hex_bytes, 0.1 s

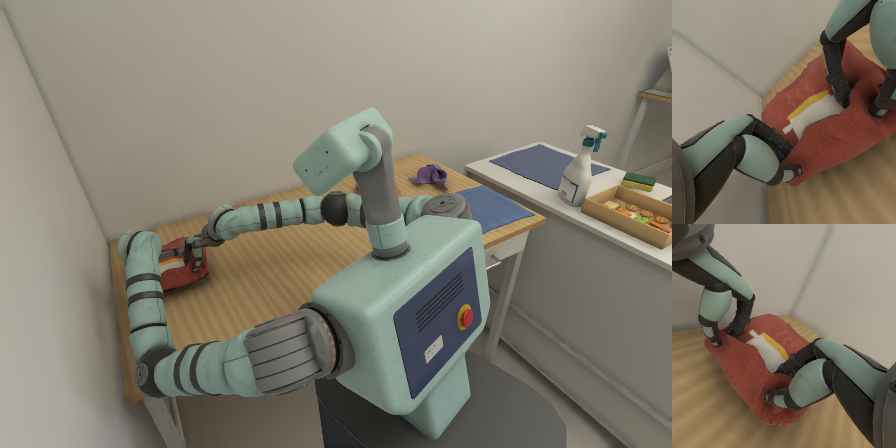R -432 681 854, -31 92 -22, -73 -8 68, 18, tips 13 23 105, 18 49 106, 3 57 105. L -518 682 794, -2 100 2, 66 3 -75, 15, tips 13 -25 105, 18 -54 106, 3 -53 106. Base. Camera 1523, -2 55 84, 100 4 0

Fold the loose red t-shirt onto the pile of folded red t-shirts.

7F880D7FE800800800FDD8018138028017E48048007F48008037F5800800800800F2C8007F1801800813803800811801800800800
